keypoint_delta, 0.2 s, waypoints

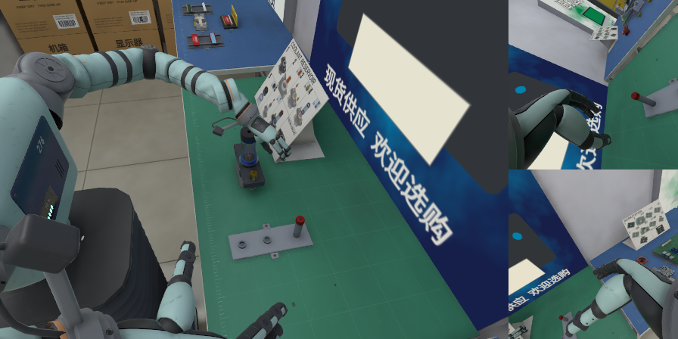R -13 272 109, 27 48 83, 82 33 -46, 81, tips 13 -10 103, 18 89 104, 3 90 105. L 77 574 585, 44 90 2, -68 32 66, 39, tips 12 -13 105, 20 -65 106, 5 -65 105. Base. Camera 801, 2 74 67, 100 -3 0

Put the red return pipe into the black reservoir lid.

R500500499501500501501500501 L525514462500501483502497503t500499500i500499500m500499500 B500500500
